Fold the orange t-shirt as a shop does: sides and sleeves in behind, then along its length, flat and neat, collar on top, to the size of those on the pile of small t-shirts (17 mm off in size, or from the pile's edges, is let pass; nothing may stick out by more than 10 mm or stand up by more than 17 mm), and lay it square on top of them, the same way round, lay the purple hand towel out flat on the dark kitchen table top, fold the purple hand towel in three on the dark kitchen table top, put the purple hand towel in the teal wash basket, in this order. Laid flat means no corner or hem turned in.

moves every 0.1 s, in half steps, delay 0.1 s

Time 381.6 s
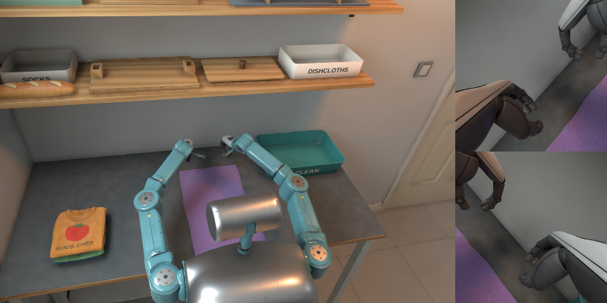C539 R516765565491597521460478589026t516527624i521567625m504569625e585737486 L471765555499598522505522403013t516464621i521439623m504433624e442737455

R521486435492498495500t500501500i500499500m500499500 L506486430492504501500t499510503i501494502m500499501
R522486428492496496500t500509498i500494499m500496499 L506488423492504501500
R523488423492496496500t499492502i500505502m500501501 L506490419490504502500i500496501e452488473
R524490421492496495500 L506490417489504500500e456486474
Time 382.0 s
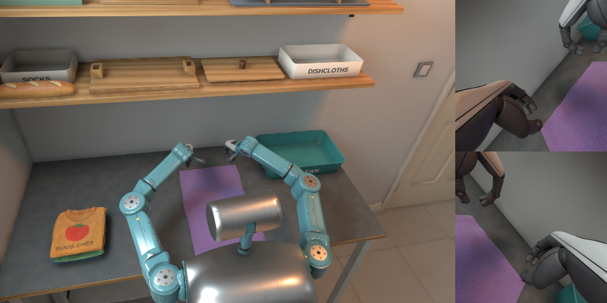C539 R521762550494599516458483589015t516534622i521562624m504566624e597736485 L473762539499599517502517401025t515473624i521433625m504433625e430736449

R526494420490496495500 L506492417489504500500e460490472
R525496423490496495500 L508496418489504500500e465494475
R524498425490498495500e539490490 L510498422490502502500e470494477
R522500428490498497500e536490489 L508500424489502500500e473496478
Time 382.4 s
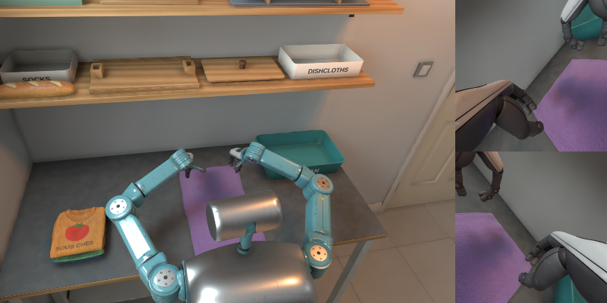C539 R526761535497599511455489589026t515526624i521567626m504568625e605735484 L474760524499599511499511401026t515474624i521432626m504433625e424735444

R523498430491500499500 L509500426490502497500e475496477
R523500430491500499500 L510500430490502497500
R522502432490500497500 L509502433491500499500
R521504437490500497500 L510504435491500499500
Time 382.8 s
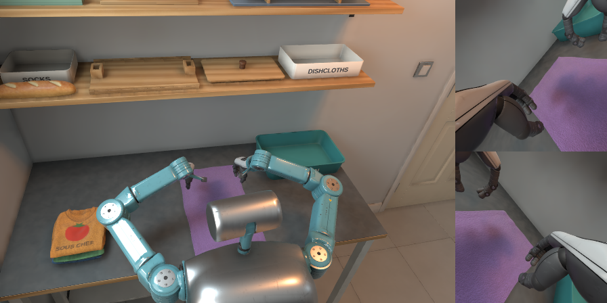C539 R531761520499600505455495589027t515526624i521568626m504568625e613734481 L476760507500600505498505400026t515474624i521432626m504433625e418734439

R521502437491502499500 L510504435491500499500
R520504439493502498500 L511502438493502498500
R519504442493500498500 L510504441493502498500
R520506444493500498500e519492489 L509506443493500498500e489492487
